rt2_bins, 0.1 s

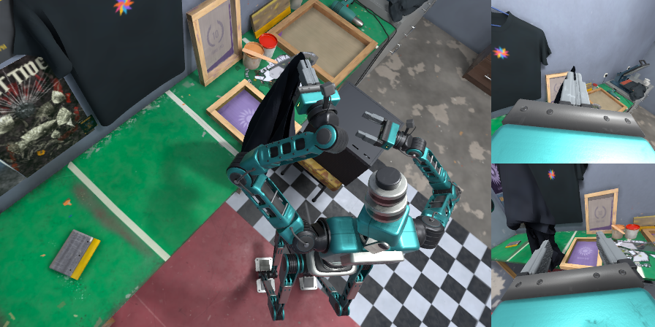R 449 -54 364, 47 88 -4, 88 -47 0, 84. L 402 293 714, 98 18 0, 18 -98 0, 2. Camera -128 555 1319, 39 -15 -91, -5 -99 14

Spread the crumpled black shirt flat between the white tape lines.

0 128 128 128 128 128 128 27 128 128 128 128 128 128 254
